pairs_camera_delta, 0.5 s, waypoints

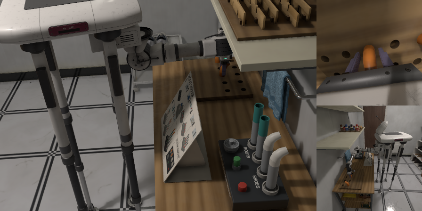R 364 -198 2018, 6 81 58, -3 -58 81, 54. Base. Camera 1091, -7 -81 -58

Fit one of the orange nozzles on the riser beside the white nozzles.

position x=+1 y=+7 z=+5 rotation rx=-0.1 ry=-0.4 rz=-0.3 grip=-30
